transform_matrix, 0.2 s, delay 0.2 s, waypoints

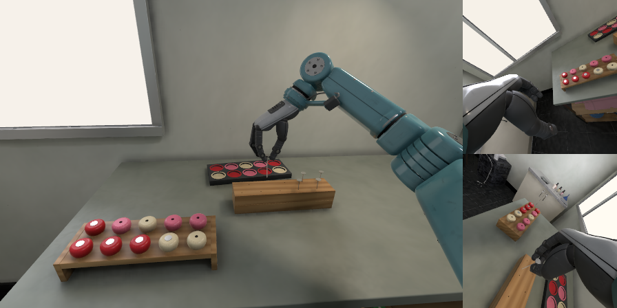R 575 -408 184, 0 -1 -100, 51 86 0, 6, tips 15 36 124, 24 57 125, 7 57 125. L 423 115 327, 0 0 -100, -100 0 0, 66, tips 15 -7 124, 21 -87 126, 4 -87 125. Base. Head -34 24. Camera 207 -51 417, 76 -50 -41, -55 -83 0
right matrix: -0.860 0.510 0.002 0.575 0.510 0.860 -0.007 -0.408 -0.005 -0.005 -1.000 0.184; gripper: 0.006; thumb: 0.015 0.036 0.124; index: 0.024 0.057 0.125; middle: 0.007 0.057 0.125
left matrix: 0.000 -1.000 -0.001 0.423 -1.000 0.000 0.000 0.115 0.000 0.001 -1.000 0.327; gripper: 0.066; thumb: 0.015 -0.007 0.124; index: 0.021 -0.087 0.126; middle: 0.004 -0.087 0.125
base: 0.000 0.000 0.000
head: -0.587 0.426

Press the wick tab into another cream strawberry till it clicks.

right matrix: -0.970 0.243 0.005 0.558 0.243 0.970 -0.002 -0.319 -0.006 -0.001 -1.000 0.184; middle: 0.007 0.058 0.126
left matrix: 0.000 -1.000 0.000 0.423 -1.000 0.000 0.000 0.115 0.000 0.000 -1.000 0.328; thumb: 0.014 -0.006 0.124; index: 0.021 -0.087 0.125; middle: 0.004 -0.088 0.125
